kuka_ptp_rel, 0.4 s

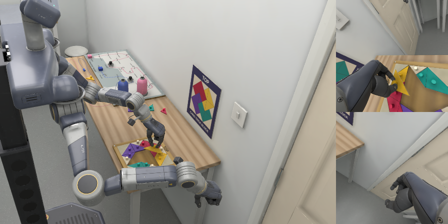R joints 87 69 -79 71 80 -58 -23, 476 -559 144, 0 0 -100, 100 0 0, 18, tips 15 24 125, 15 70 126, 7 43 74, -10 40 66, -22 39 60. L joints -4 40 -56 80 24 -67 16, 470 -136 79, 0 0 -100, -70 72 0, 1, tips 15 -35 124, 16 -58 126, 7 -44 67, -10 -41 59, -21 -40 54. Torso joints 660. Base. Camera -54 -1153 1094, 40 71 -58, 89 -44 8

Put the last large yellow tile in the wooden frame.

R: PTP_REL {A1 -0.02, A2 0.01, A3 -0.02, A4 0.06, A5 -0.05, A6 0.01, A7 0.09}
R: GRIP(17.7)
L: PTP_REL {A1 -2.86, A2 -1.27, A3 -1.57, A4 -1.67, A5 1.13, A6 3.38, A7 -2.91}
L: GRIP(0.0)
L: SET_thumb({thumb_x 1.0, thumb_y 0.3, thumb_z 0.8})
